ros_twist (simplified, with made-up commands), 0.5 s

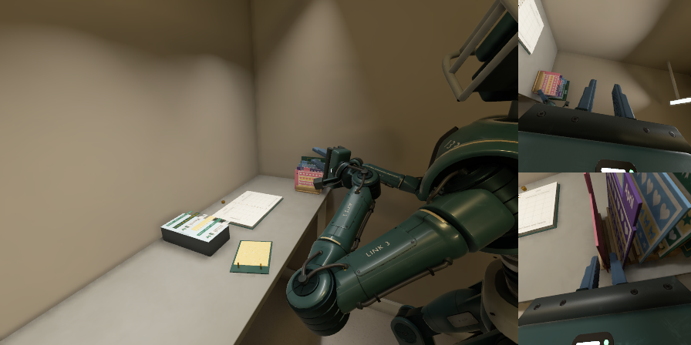R 648 -309 44, 74 21 -64, 27 -96 0, 19. L 448 74 317, 91 -40 13, -13 4 99, 30. Base. Camera 67 713 510, 67 -67 -31, -72 -70 -5

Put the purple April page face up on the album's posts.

right_twist: {linear: {x: 0.019, y: 0.005, z: -0.019}, angular: {x: 0.00, y: 0.00, z: 0.00}}
right_gripper: {position: 0.019}
left_twist: {linear: {x: 0.000, y: 0.000, z: 0.000}, angular: {x: 0.00, y: 0.00, z: 0.00}}
left_gripper: {position: 0.030}
cmd_vel: {linear: {x: 0.000, y: 0.000}, angular: {z: 0.000}}
